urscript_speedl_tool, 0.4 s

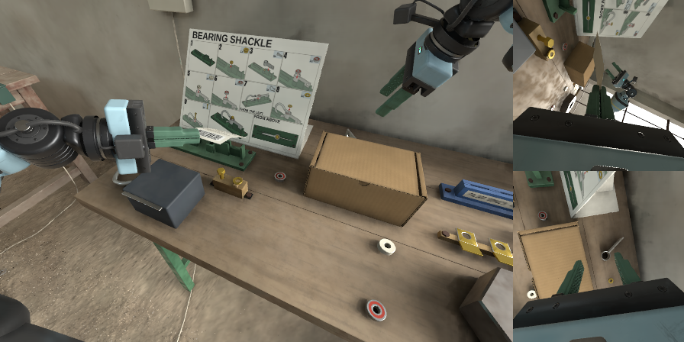R 277 214 441, -22 90 37, 40 -26 88, 57. L -115 226 323, 92 20 33, 12 -97 23, 0. Base. Head 14 44. Camera 1213, 0 70 72, 100 0 0

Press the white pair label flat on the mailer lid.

speedl(in_tool([0.000, 0.000, 0.000, 0.00, 0.00, 0.00]), a=5) # right
rq_move(123) # right
speedl(in_tool([-0.009, 0.055, 0.224, 0.13, -0.02, -0.14]), a=5) # left
rq_move(255) # left
set_base([0.000, 0.000, 0.000])
set_head([0.00, 0.00])
